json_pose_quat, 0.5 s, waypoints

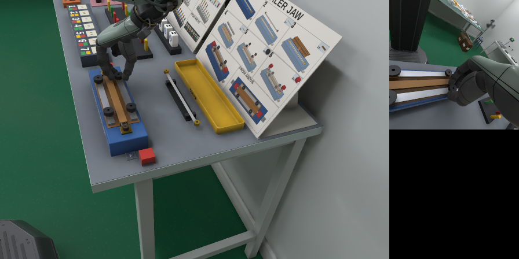R 604 25 877, 0 1 -100, -69 73 0, 16, tips 20 38 148, 31 72 150, 9 74 150, -14 52 67. Base. Camera 375 -690 1361, 42 61 -68, 86 -51 7
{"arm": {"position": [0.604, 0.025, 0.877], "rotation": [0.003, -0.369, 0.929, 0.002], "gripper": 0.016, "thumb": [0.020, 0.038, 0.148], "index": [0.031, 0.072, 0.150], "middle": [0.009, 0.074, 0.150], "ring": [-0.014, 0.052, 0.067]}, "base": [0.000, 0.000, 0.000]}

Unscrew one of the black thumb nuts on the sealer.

{"arm": {"position": [0.605, 0.024, 0.876], "rotation": [-0.001, -0.383, 0.924, 0.001], "gripper": 0.024, "thumb": [0.019, 0.033, 0.148], "index": [0.031, 0.077, 0.150], "middle": [0.009, 0.079, 0.150], "ring": [-0.014, 0.052, 0.068]}}
